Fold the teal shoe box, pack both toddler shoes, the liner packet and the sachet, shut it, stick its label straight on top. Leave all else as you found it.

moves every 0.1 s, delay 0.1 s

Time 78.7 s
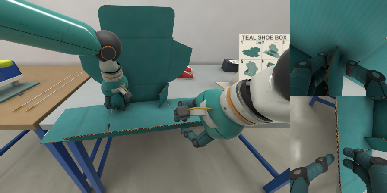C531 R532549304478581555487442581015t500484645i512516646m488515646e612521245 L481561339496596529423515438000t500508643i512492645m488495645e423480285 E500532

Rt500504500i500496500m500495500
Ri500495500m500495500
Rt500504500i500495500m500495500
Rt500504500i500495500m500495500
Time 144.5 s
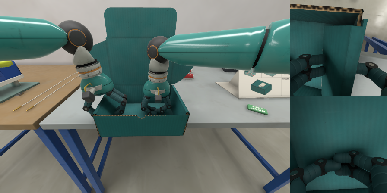C531 R515566334499600502400499498000t500495624i512501625m488501626e569498283 L476559322517599501402517494039t500528628i512473630m488472630e409496273 E500532

Lt500498500i500503499
Lt500497500i500503499m500504499
hold
Lt500499500i500502500
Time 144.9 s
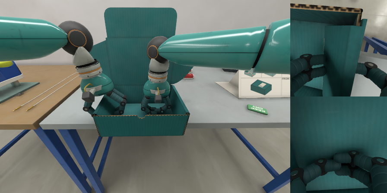C531 R515566334499600502400499498000t500495624i512501625m488500626e569498283 L476559322517599501402517494037t500527628i512474630m488473630e409496273 E500532

Li500501500m500502499
L500502502499500500500t500498500i500502500m500503499
L499502502496501502500t500494498i500505498m500506498
L498502503494502504500
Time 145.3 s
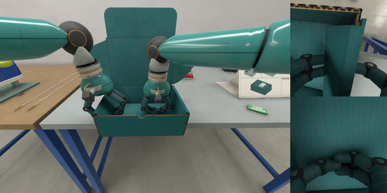C531 R515566334499600502400499498000t500495624i512501625m488500626e569498283 L476559322516599500402516494036t500527628i512475630m488474630e409496273 E500532

L498502504494502504500t500493498i500506498m500507498
L498501505494501503500t500494498i500506499m500507498
L497501505494501504500t500493498
L498501504493502504500t500493498i500505500m500507499
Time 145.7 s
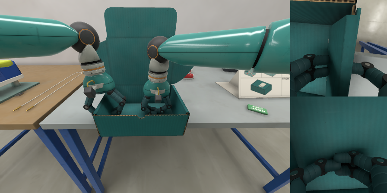C531 R515566334499600502400499498000t500495624i512501625m488500626e569498283 L475559322511599490401510495025t500521627i512480629m488478629e413494276 E500532

L498502504493502504500t500493498i500506499m500507499
L498502505494501504500t500493497i500506498m500507498
L497502505494501504500t500492497i500508498m500509498
L496503505494502504500t500491495i500509497m500510497
